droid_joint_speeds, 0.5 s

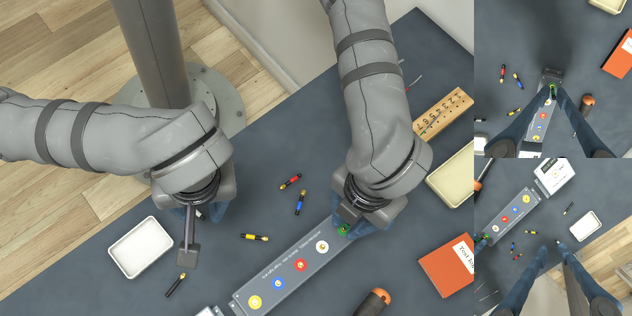R joints 71 20 -60 76 118 -137 119, 620 -129 156, 0 0 -100, -34 -94 0, 22. L joints 75 -2 -58 26 85 -102 162, 733 81 70, 9 -2 -100, 96 27 8, 14. Camera 801 -167 821, -33 18 -93, 48 88 0

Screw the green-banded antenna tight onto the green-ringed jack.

[0.00, 0.00, 0.00, 0.00, 0.00, 0.00, 0.00, 0.82, 0.00, 0.00, 0.00, 0.00, 0.00, 0.00, -0.05, 1.00]
